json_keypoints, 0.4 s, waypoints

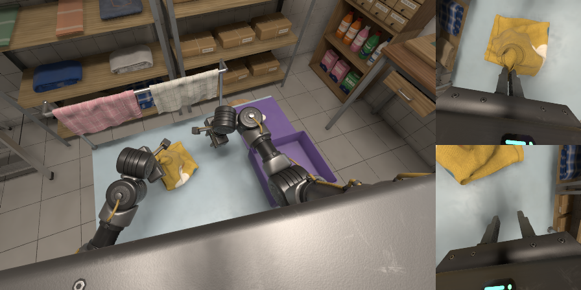R 550 -74 79, 28 20 -94, 92 22 32, 38. L 451 140 126, 38 -4 -92, -85 -39 -34, 5. Base. Head -12 60. Camera 115 -14 788, 49 -10 -87, -21 -98 0
{"right": {"points": [516.2, -98.6, 191.8, 522.7, -80.7, 69.7, 576.5, -67.8, 88.5]}, "left": {"points": [404.9, 145.1, 237.3, 439.9, 135.4, 122.2, 461.6, 145.4, 130.7]}, "base": [0.0, 0.0, 0.000], "head": [-0.209, 1.047]}

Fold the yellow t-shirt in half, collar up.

{"right": {"points": [515.6, -97.8, 191.5, 523.2, -80.8, 69.4, 576.9, -67.8, 88.6]}, "left": {"points": [423.7, 172.3, 224.4, 454.8, 163.9, 108.3, 471.4, 173.7, 113.8]}, "head": [-0.212, 1.046]}
